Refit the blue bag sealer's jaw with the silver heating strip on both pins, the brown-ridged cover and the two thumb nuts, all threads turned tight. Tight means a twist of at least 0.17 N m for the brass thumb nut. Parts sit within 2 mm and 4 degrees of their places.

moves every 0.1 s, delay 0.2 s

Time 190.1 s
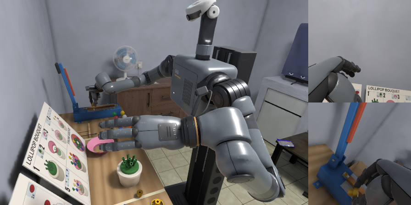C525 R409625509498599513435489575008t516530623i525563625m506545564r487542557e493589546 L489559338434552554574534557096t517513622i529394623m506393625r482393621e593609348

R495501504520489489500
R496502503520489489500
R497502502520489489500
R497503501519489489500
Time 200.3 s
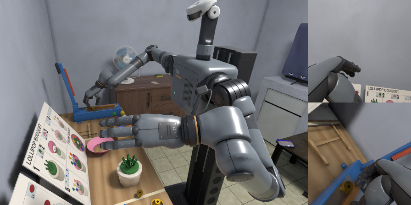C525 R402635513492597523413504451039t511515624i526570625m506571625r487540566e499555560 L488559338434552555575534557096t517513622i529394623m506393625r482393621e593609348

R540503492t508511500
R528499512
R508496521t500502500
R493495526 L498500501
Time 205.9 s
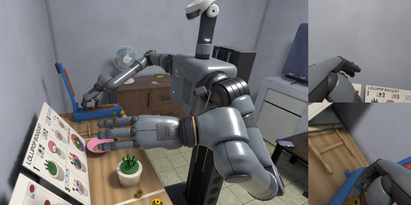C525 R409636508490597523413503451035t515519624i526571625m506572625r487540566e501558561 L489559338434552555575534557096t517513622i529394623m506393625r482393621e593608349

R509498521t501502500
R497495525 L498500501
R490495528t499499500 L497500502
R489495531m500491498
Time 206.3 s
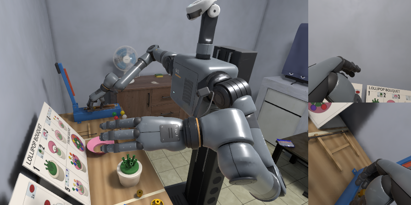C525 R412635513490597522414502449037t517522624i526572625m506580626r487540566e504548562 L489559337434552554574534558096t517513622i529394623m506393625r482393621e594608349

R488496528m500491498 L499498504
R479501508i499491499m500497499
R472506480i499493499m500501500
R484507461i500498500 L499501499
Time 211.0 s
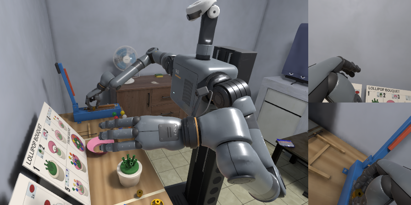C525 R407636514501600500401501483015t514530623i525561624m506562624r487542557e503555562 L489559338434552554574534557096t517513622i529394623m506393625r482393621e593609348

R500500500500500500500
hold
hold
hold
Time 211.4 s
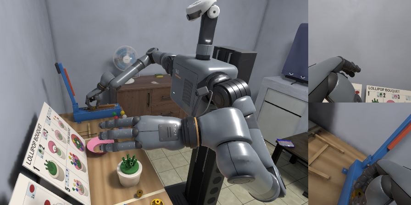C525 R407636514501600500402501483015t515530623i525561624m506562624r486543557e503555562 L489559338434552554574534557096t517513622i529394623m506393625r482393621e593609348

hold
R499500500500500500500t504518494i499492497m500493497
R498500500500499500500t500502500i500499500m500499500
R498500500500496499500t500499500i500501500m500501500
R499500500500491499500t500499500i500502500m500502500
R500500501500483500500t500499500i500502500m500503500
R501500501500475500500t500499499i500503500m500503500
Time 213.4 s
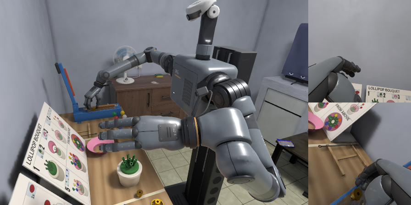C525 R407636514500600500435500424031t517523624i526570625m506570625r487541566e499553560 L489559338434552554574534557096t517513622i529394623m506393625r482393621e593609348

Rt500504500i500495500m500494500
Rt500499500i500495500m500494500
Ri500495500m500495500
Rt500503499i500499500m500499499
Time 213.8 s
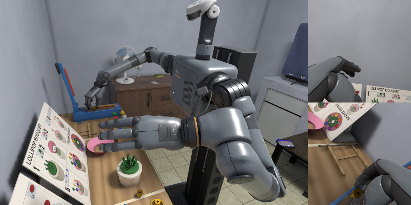C525 R407636514500600500435500424020t517527624i525564625m506563625r487541566e499553560 L489559338434552554574534557096t517513622i529394623m506393625r482393621e593609348

Rt501517496i500495498m500494497r500500499
Rt503528491i499490496m500490495r500500497
R500500500500502500500t504532488i499486495m500486494
R500501499500510500500m500486493r500500497
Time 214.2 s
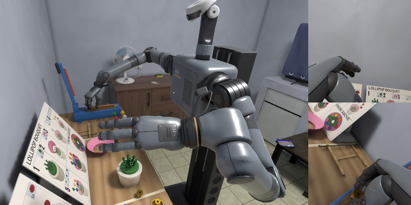C525 R407636514501600500435500424017t517529623i525563624m506561624r487541566e499553560 L489559338434552554574534557096t517513622i529394623m506393625r482393621e593609348

R501501499500517500500i499485495m500485493r500500497
R501501499500520501500
R501501500500520500500r500500497
R500501500500520500500t508531488
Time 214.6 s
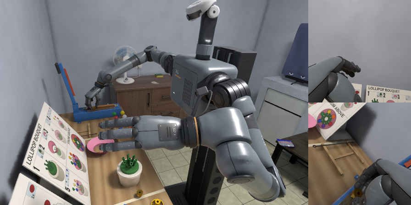C525 R407636514500600500421500439015t514529623i525561624m506561625r487541562e500549560 L489559338434552555574534557096t517513622i529394623m506393625r482393621e593609348

R500501500500518500500i499488495m500483492r500501497
R500500500500511500500
hold
Rr500501498
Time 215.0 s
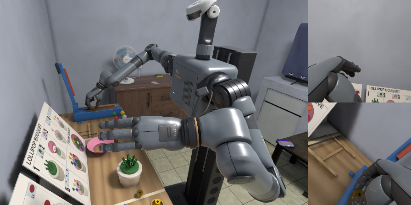C525 R407636514500600500409500458014t515530623i525559624m506562625r487541559e501549561 L489559338434552554574534557096t517513622i529394623m506393625r482393621e593609348

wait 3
R500501502
R500501502500501500500
hold
hold
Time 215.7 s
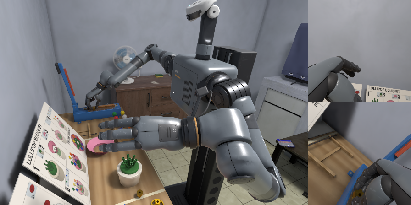C525 R407636514500600500409500459014t515530623i525559623m506562625r486543556e501549561 L489559338434552555574534557096t517513622i529394623m506393625r482393621e593609348

R500501503500510500500
R499501503500519500500t508530488i499490497
R499501503500515500500
hold
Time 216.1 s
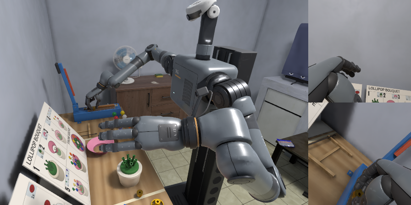C525 R407636514500600500405500467014t515530623i525560623m506562625r486543556e502551561 L489559338434552555574534557096t517513622i529394623m506393625r482393621e593609348

hold
hold
R500500500500500500500
hold
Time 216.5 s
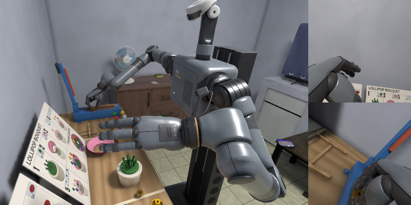C525 R407636514500600500403500475014t516530623i525560624m506562625r486543556e502551562 L489559338434552555574534557096t517513622i529394623m506393625r482393621e593609348

hold
hold
R500501502t506526490i499490496m500485493
R500501502500500500500t503511497i500496498m500494497
R500500502500498500500t500499500i500501500m500501500
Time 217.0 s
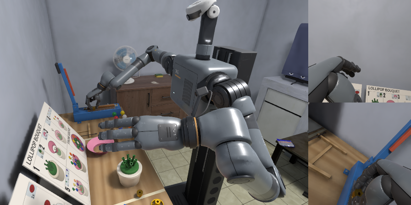C525 R407636514499600500403499475014t516530623i525561624m506562625r486543556e502551562 L489559338434552555574534557096t517513622i529394623m506393625r482393621e593609348

R500500502500494500500t500499500
R500501502500486499500t500498500i500501500m500501500
R500501502500479499500t500498500i500502500m500502500
R500501502501475500500t500496500i500504500m500504500r500500501
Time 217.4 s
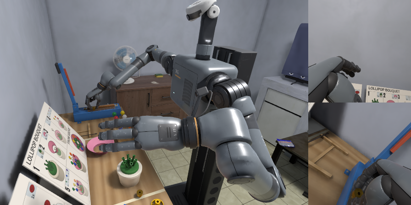C525 R407636514500600500406500465019t516528623i525563625m506564625r486543556e502549561 L489559338434552554574534557096t517513622i529394623m506393625r482393621e593609348

R500500501500475500500t500493500i501509500m500509499r500499505
R500499500500483500500i501509500m500507500
Ri501506500m500504500r500499505
Rt501499500i500501500r500499505
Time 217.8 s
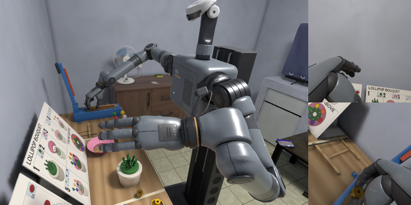C525 R407636515500600500423500437034t516522623i526573625m506572625r487541561e499548560 L488559338434552554574534557096t517513622i529394623m506393625r482393621e593609348

Rr500499505
hold
Ri500499500
R500500499
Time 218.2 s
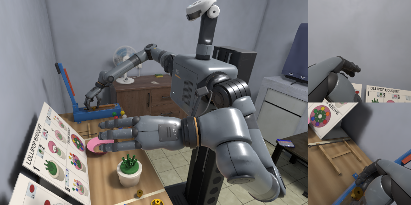C525 R407636515500600500423500437035t517521623i526573625m506572625r487540566e499548560 L489559338434552555574534557096t517513622i529394623m506393625r482393621e593609348

R501500498
hold
R500500500
hold
hold
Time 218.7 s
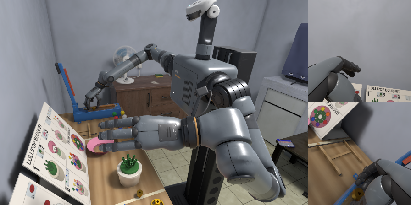C525 R407636514500600500423500437035t517521623i526572625m506572625r487540566e499548560 L489559338434552554574534557096t517513622i529394623m506393625r482393621e593609348

Rt500505500i500496500m500495500
hold
Ri500495500m500494500
Rt500504500i500495500m500494500
Rt500504500i500495500m500494500
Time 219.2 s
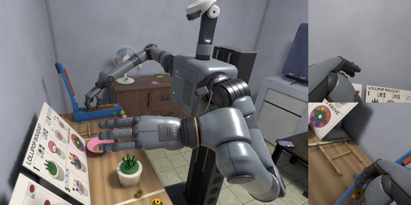C525 R407636514500600500423500437025t517526623i525567625m506567625r487540566e499549560 L489559338434552554574534557096t517513622i529394623m506393625r482393621e593609348

Ri500495500m500494500
Rt500499500i500495500m500494500
Rt500501500i500499500m500498499
Rt501513497i500495498m500494497r500500499
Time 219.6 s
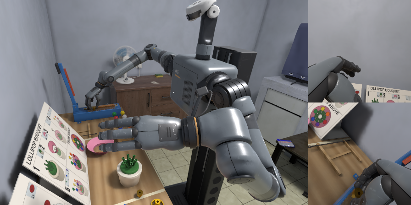C525 R407636514500600500423500436019t517527624i525563625m506562626r487540566e499549560 L489559338434552554574534557096t517513622i529394623m506393625r482393621e593609348

Rt502525492i499490496m500490494r500500497
Rt503532488i499486495m500486493
Rt503530488r500500497
R500499500500506500500i499485495m500485493r500500497
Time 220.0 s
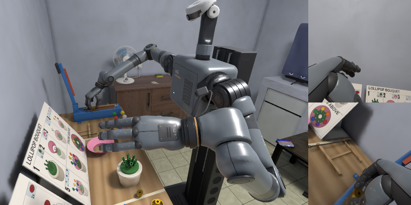C525 R407636514500600500423500436016t517530623i525562624m506561625r487540564e499549560 L489559338434552554574534557096t517513622i529394623m506393625r482393621e593609348

R500499500500516500500
R500499499500523500500m500484493r500500497
R500499500500525500500
R499499500499520501500t505529488i499488495m500483492r500501497
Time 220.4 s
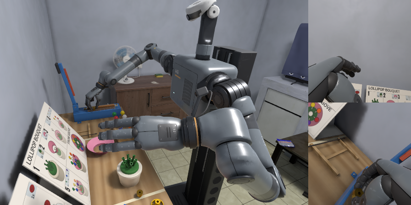C525 R407636514501600500412501453015t516530623i525561624m506562625r487540561e500548560 L489559338434552555574534557096t517513622i529394623m506393625r482393621e593609348

R499499501500510501500
R499499501500503500500
Rm500482491r500501498
R499499501500501500500
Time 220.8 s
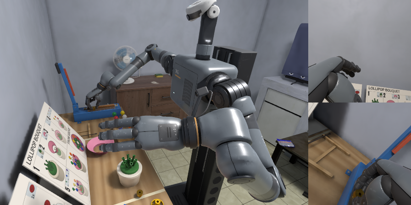C525 R407636514500600500405500469014t514530623i525559624m506563625r487541558e501549561 L489559338434552554574534557096t517513622i529394623m506393625r482393621e593609348

hold
hold
R499498502500510500500t508529488i499490496r500501500
R498498503500517500500
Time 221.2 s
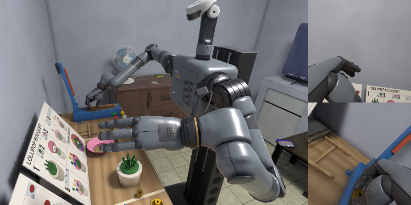C525 R407636514500600500404500471014t514530623i525559624m506563625r486542556e501549561 L489559338434552554574534557096t517513622i529394623m506393625r482393621e593609348

R498498503500513500500
R498498503500506500500
hold
hold
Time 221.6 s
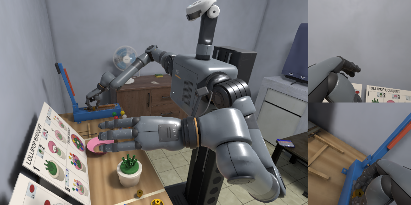C525 R407636514500600500401500485014t515531623i525560624m506563625r486543556e502551561 L489559338434552555574534557096t517513622i529394623m506393625r482393621e593609348

R499498502500500500500t504515495i500494498m500491496
R499499501500499500500t499500500i500499500m500500501
R499499501500496500500t500499500i500501500m500501500
R500499502500492500500t500499500i500502500m500502500
R500500502500483500500t501499500i500502500m500502500
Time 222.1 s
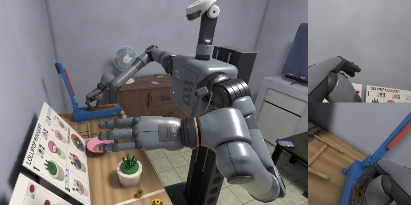C525 R407636514500600499402500482018t514528623i525561624m506564626r486543556e502551561 L489559338434552555574534557096t517513622i529394623m506393625r482393621e593609348

R500500501500475500500t500498500i500502500m500503500
R500499501500473500500t501492500i501509500m500508499r500498504
R500499502501474500500t501493500i501511500m500507499r500497506
R500499501501474500500t501496500i501508500r500498507
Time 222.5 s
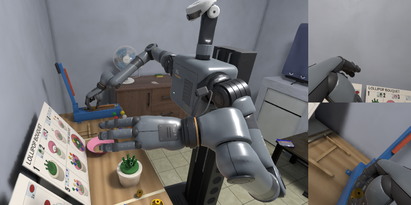C525 R407636514500600500410500457022t515527623i525564624m506567625r486543556e500547560 L489559338434552555574534557096t517513622i529394623m506393625r482393621e593609348

R501499499500480500500i500502500m500501500r500499506
R501499498499490500500r500500504
Rt501500500
Rr500500501
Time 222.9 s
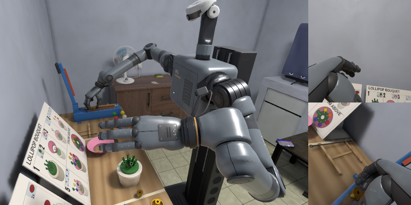C525 R407636515500600500428500431035t516521623i526573624m506572625r487540565e498548559 L488559338434552555574534557096t517513622i529394623m506393625r482393621e593609348

Ri500501500m500499500r500500501
Rt500504500i500497500m500495500
Rm500495500
Rt500504500m500495500
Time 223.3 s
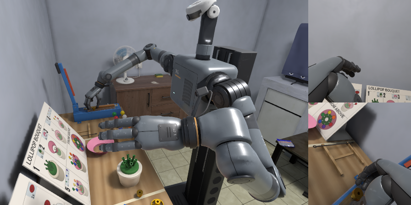C525 R407636514500600500428500430031t517523623i526571624m506569625r487540566e498548559 L489559338434552554574534557096t517513622i529394623m506393625r482393621e593609348

Rt500504500i500497500m500495500
Ri500497500m500495500
Rt500503500i500497500m500495500
Rt500503501i500497501m500495500
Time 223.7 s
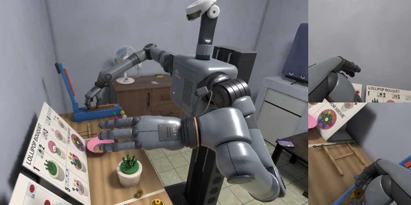C525 R407636514500600500428500430023t517527623i525568624m506564625r487540567e498548559 L489559338434552554574534557096t517513622i529394623m506393625r482393621e593609348

Rt500504500i500497500m500500499
Rt500499500i500496500m500500499
Ri499495500
Rt500503499i500501500
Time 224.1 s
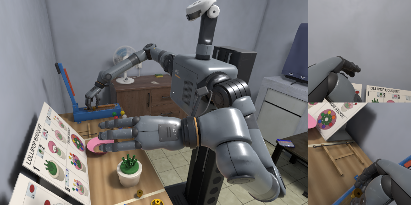C525 R407636514500600500428500430020t517528624i525564625m506563625r487540567e498548559 L489559338434552554574534557096t517513622i529394623m506393625r482393621e593609348

Rt501516496i500495498m500493498r500500499
Rt502524493i499491497m500490496r500500497
Ri499489497m500490496
R500500500500504500500t503521493m500490496r500500497
R500501499501511500500t503521493i499489496m500489495r500500497
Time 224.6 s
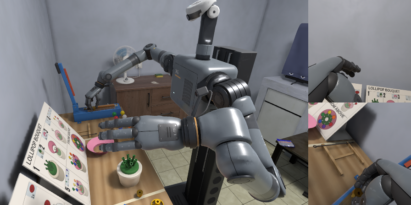C525 R407636514500600500428500430016t516531623i525564625m506562624r487540564e498548559 L489559338434552554574534557096t517513622i529394623m506393625r482393621e593609348

R500501498501517500500t504522492r500500497
R500501498500519500500t505524491i499489496m500488495r500500497
R500501499499519500500t507528490i499488496m500487494r500500497
R500500499499519500500t508531488i499487496m500485493
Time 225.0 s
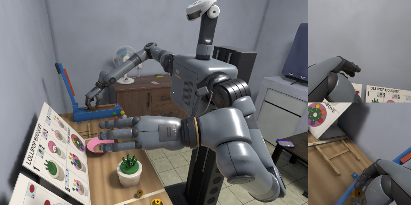C525 R407636514500600501414501450016t514530623i525562624m506563624r487540560e499546560 L489559338434552555574534557096t517513622i529394623m506393625r482393621e593609348

R499500499500514500500i499488496r500501498
R499501500500507501500m500484492r500501498
Ri499491496m500483492
R499500501
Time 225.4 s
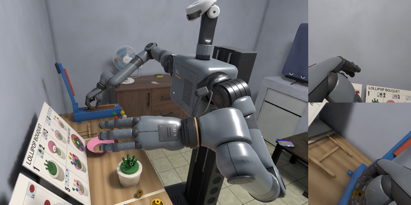C525 R407636513500600500407500464014t516531623i525560623m506563624r487541557e501547560 L489559338434552555574534557096t517513622i529394623m506393625r482393621e593609348

Rr500502499
R498500501500504499500
R498500502500510499500
R497500502500514500500
R497500502500515500500
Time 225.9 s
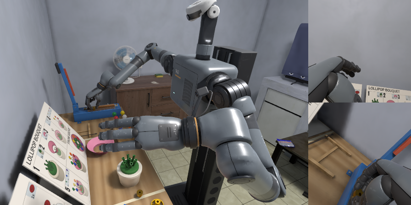C525 R407636513501600500405500470014t516531623i525559623m506563624r486543556e501548561 L489559338434552554574534557096t517513622i529394623m506393625r482393621e593609348

R498500503500512500500
Rt507530487i499493498
hold
hold
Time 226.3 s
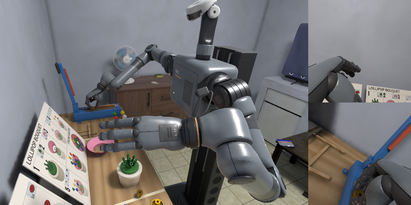C525 R407636513500600500401500484014t515531623i525559623m506564624r486543556e501550561 L489559338434552554574534557096t517513622i529394623m506393625r482393621e593609348

R498500502t505522492i500495498m500487494
R499500501t501507499i500498500m500496499
Rt500499500i500501500m500501500
Rt500499500i500502500m500501500
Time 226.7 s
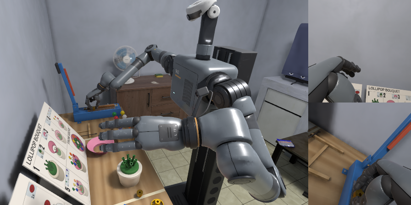C525 R407636513500600500401500484015t515530623i525559623m506564625r486543556e501550561 L489559338434552554574534557096t517513622i529394623m506393625r482393621e593609348

R499500501500500499500t501499500i500502500m500502500
R500499501t500499500i500502500m500502500
R500497501500500500500t501494500i501507500m500506500r500499502
R500494500t501490500i501514501m500508500r500498506
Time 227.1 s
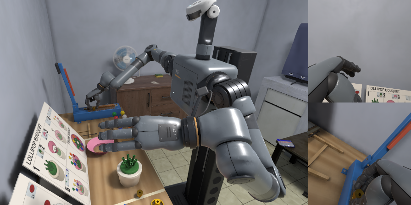C525 R407636514501600500401501485020t515527624i525562624m506566625r486543556e501550561 L489559338434552555574534557096t517513622i529394623m506393625r482393621e593609348

R500490499t502492500i501514501r500497506
R500487498t501496500i501506501r500498507
R500482491t501500500r500499505
R502479481499500501500
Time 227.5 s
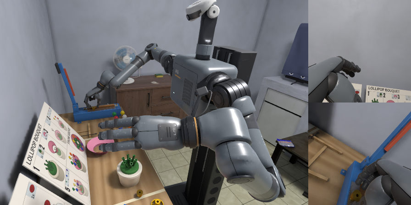C525 R407631513501600500401501485039t516519624i526575625m506574625r487540564e501547561 L489559338434552555574534557096t517513622i529394623m506393625r482393621e593609348

R506476469497500504500
R510476459495500507500r500500501e499493498
R515478452493500509500e500498500
R518479447491500511500
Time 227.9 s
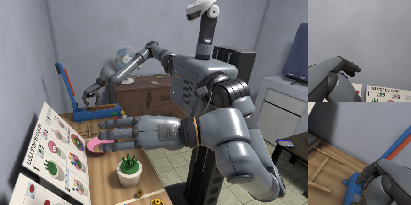C525 R409622501495600496401495485038t517520624i526574625m506574625r487540566e501543560 L488559338434552554574534557096t517513622i529394623m506393625r482393621e593609348

R521482446490500511500
R523484445490499511500
R524486446491499511500
R525487446492500511500
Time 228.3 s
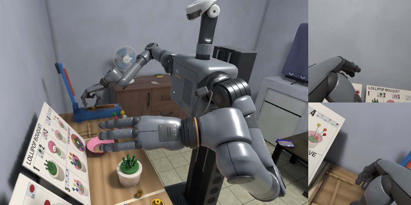C525 R417613474477596482404474487038t517520624i526574625m506574625r487540567e501551561 L489559338434552554574534557096t517513622i529394623m506393625r482393621e594608349

R526488446492500510500e487553486
R528489446492500509500e484553478
R528491446494499507500e482552471
R529492446496499505500e479549462
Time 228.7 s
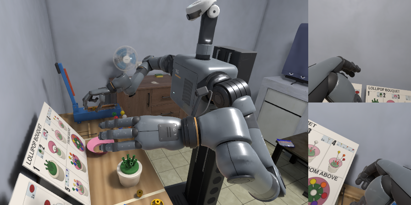C525 R426609454464589473409461490038t517520624i526574625m506574625r487540567e495573555 L489559338434552554574534557096t517513622i529394623m506393625r482393621e593609348

R530493446498499503500e476543454
R530494447500498502500e476536448
R531495447502497501500e477529445
R532497448503496501500e480523442
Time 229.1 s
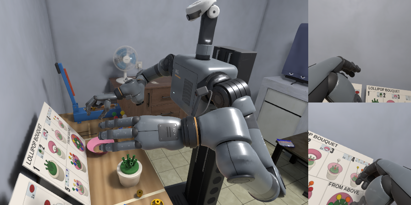C525 R438605430460586470411455490038t517520624i526574625m506574625r487540567e485592536 L489559338434552554574534557096t517513622i529394623m506393625r482393621e593609348

R533498447503496501500e483519440
R533500448503495502500e488514440
R534501448503494502500e492510442
R535503450504494502500e497506443
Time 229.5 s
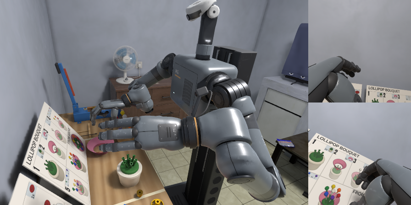C525 R453605404459587472413453482038t517520624i526574625m506574625r487540567e477601511 L489559338434552554574534557096t517513622i529394623m506393625r482393621e593609348

R536505451504494503500e501503445
R537507451504493503500e504501447
R538511452506492502500e507499450
R538514454508491501500e511498453
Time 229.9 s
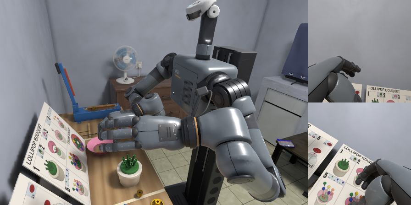C525 R469607383458587474418451471038t517520624i526574625m506574625r487540567e477602487 L489559338434552554574534557096t517513622i529394623m506393625r482393621e593609348

R538518457512489497500e515497456
R537523460516488492500e517497459
R534529468519487488500e517497468
R529534477519485486500e508493477
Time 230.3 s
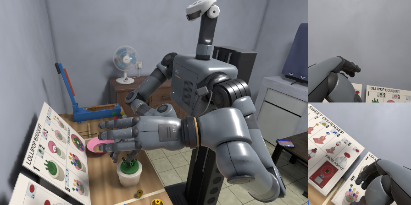C525 R483615367465592484421462453038t517520624i526574625m506574625r487540567e482601467 L489559338434552554574534557096t517513622i529394623m506393625r482393621e593609348

R521538490518485485500e498491490
R513541502516486486500e496497501
R507539511512487489500
R503535515508489493500
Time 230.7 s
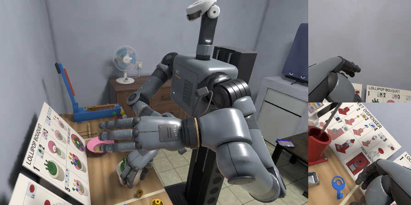C525 R493631361486599504428493431038t517520624i526574625m506574625r487540567e484599460 L489559338434552554574534557096t517513622i529394623m506393625r482393621e593609348

R500528514504492497500
R498520511501496499500
R499511507
R499504502
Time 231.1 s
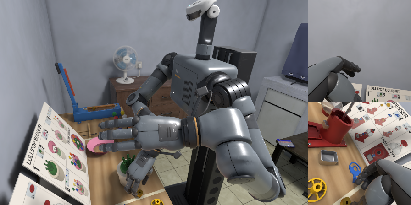C525 R494643367491599511437503422038t517520624i526574625m506574625r487540567e483602467 L489559338434552554574534557096t517513622i529394623m506393625r482393621e593609348

hold
hold
hold
hold
R500499501
